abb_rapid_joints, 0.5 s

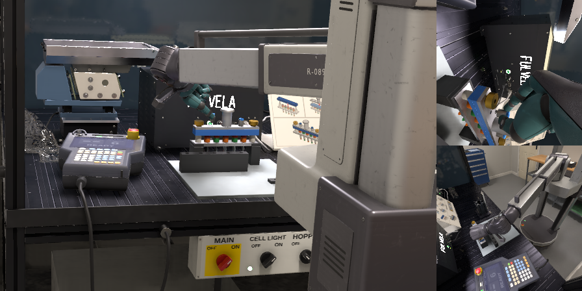R joints -20 83 268 -58 -66 21, 858 116 142, 0 -75 -66, 100 -1 0, 0, tips 16 36 121, 16 59 121, 7 33 70, -8 28 64, -17 31 57. Torso joints 673. Base. Camera -930 640 509, 93 -29 -23, -28 -96 6
MoveAbsJ [-20.2,83.3,268.4,-58.3,-65.8,20.7], vmax, fine, tool0;
g_MoveTo 0.0;
Set_thumb [15.7,36.4,121.3];
Set_index [16.3,58.5,121.5];
Set_middle [6.8,32.8,70.1];
Set_ring [-7.7,28.2,64.5];
Set_little [-16.9,30.5,56.7];
Set_torso [672.7];
Set_base [0.0,0.0,0.0];

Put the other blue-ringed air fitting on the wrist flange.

MoveAbsJ [-20.1,83.2,269.8,-56.5,-66.1,19.5], vmax, fine, tool0;
Set_thumb [17.9,51.4,115.3];
Set_index [19.1,44.4,116.7];
Set_middle [6.8,32.4,70.8];
Set_ring [-7.9,28.4,63.8];
Set_little [-16.4,30.5,57.3];
